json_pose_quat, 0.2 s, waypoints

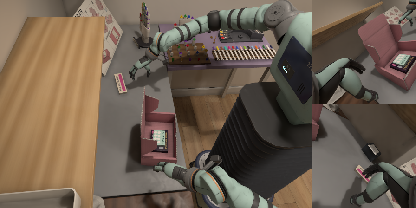R 573 -316 74, 2 0 -100, 98 20 2, 61, tips 13 3 104, 18 76 105, 3 76 105. L 515 199 138, 6 -30 -95, -90 39 -18, 62, tips 13 -2 105, 17 -77 106, 4 -76 105. Base. Camera 625 476 837, -11 -62 -77, -99 11 5
{"right": {"position": [0.573, -0.316, 0.074], "rotation": [0.008, 0.633, 0.774, 0.008], "gripper": 0.061, "thumb": [0.013, 0.003, 0.104], "index": [0.018, 0.076, 0.105], "middle": [0.003, 0.076, 0.105]}, "left": {"position": [0.515, 0.199, 0.138], "rotation": [0.058, 0.535, -0.830, 0.146], "gripper": 0.062, "thumb": [0.013, -0.002, 0.105], "index": [0.017, -0.077, 0.106], "middle": [0.004, -0.076, 0.105]}, "base": [0.000, 0.000, 0.000]}

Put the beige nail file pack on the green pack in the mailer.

{"right": {"position": [0.602, -0.326, 0.072], "rotation": [0.004, 0.633, 0.774, 0.001], "thumb": [0.013, 0.002, 0.104], "index": [0.018, 0.075, 0.105]}, "left": {"position": [0.516, 0.200, 0.138], "rotation": [0.058, 0.535, -0.830, 0.147], "thumb": [0.013, -0.003, 0.105], "middle": [0.004, -0.075, 0.105]}}
